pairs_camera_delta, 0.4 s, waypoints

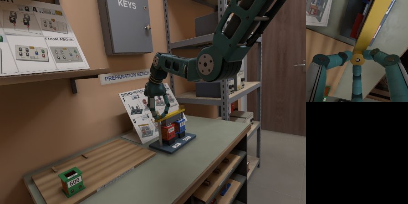R 21 60 769, 11 98 19, 62 8 -78, 21, tips 0 -19 152, 18 10 152, -15 9 151. Base. Camera 1203, -11 -97 -20

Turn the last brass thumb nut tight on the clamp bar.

position x=+1 y=+0 z=+1 rotation rx=-0.2 ry=-1.4 rz=-0.4 grip=-1 thumb thumb_x=+0 thumb_y=-1 thumb_z=+0 index index_x=+1 index_y=+0 index_z=+0 middle middle_x=-1 middle_y=+0 middle_z=+0 | base forward=+0 left=+0 turn_left=+0.0
